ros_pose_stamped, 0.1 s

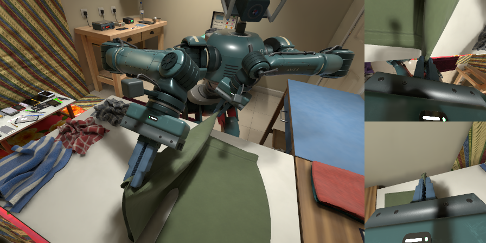R 555 -492 1007, 54 -50 -67, -68 -73 0, 5. L 283 -176 913, -25 -23 -94, -70 -63 34, 8. Base. Camera 739 -479 1275, -74 26 -62, 28 96 7
right_pose: {position: {x: 0.5551, y: -0.4921, z: 1.0067}, orientation: {x: 0.851, y: -0.336, z: 0.375, w: 0.149}}
right_gripper: {position: 0.0049}
left_pose: {position: {x: 0.2830, y: -0.1760, z: 0.9129}, orientation: {x: 0.900, y: -0.400, z: -0.071, w: 0.158}}
left_gripper: {position: 0.0084}
base: {forward: 0.0000, left: 0.0000, turn_left: 0.000}

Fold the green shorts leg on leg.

right_pose: {position: {x: 0.5328, y: -0.5152, z: 1.0076}, orientation: {x: 0.845, y: -0.346, z: 0.377, w: 0.154}}
right_gripper: {position: 0.0068}
left_pose: {position: {x: 0.2694, y: -0.1921, z: 0.9139}, orientation: {x: 0.895, y: -0.412, z: -0.073, w: 0.157}}
left_gripper: {position: 0.0051}
base: {forward: 0.0080, left: 0.0087, turn_left: 0.022}
